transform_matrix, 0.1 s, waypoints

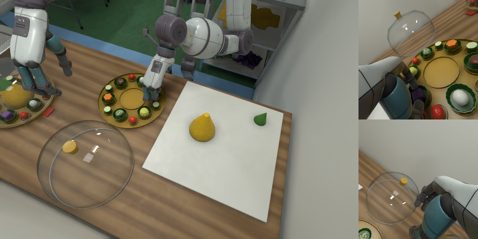R 840 -54 237, 0 0 -100, 100 9 0, 48, tips 21 24 153, 34 92 155, 9 92 154. L 646 125 24, 0 0 -100, -100 3 0, 16, tips 24 -31 133, 26 -82 135, 9 -54 87. Base. Camera 1049 360 624, -47 -15 -87, -35 94 3
right matrix: -0.088 0.996 0.003 0.840 0.996 0.088 0.000 -0.054 0.000 0.003 -1.000 0.237; gripper: 0.048; thumb: 0.021 0.024 0.153; index: 0.034 0.092 0.155; middle: 0.009 0.092 0.154
left matrix: -0.027 -1.000 0.000 0.646 -1.000 0.027 0.000 0.125 0.000 0.000 -1.000 0.024; gripper: 0.016; thumb: 0.024 -0.031 0.133; index: 0.026 -0.082 0.135; middle: 0.009 -0.054 0.087
base: 0.000 0.000 0.000

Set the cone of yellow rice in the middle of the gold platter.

right matrix: -0.079 0.997 0.000 0.839 0.997 0.079 -0.005 -0.055 -0.005 -0.001 -1.000 0.237; thumb: 0.022 0.024 0.153; index: 0.034 0.092 0.154; middle: 0.009 0.092 0.155
left matrix: -0.027 -1.000 -0.001 0.648 -1.000 0.027 0.000 0.130 0.000 0.001 -1.000 0.043; gripper: 0.010; thumb: 0.025 -0.035 0.132; index: 0.027 -0.077 0.134; middle: 0.009 -0.054 0.088
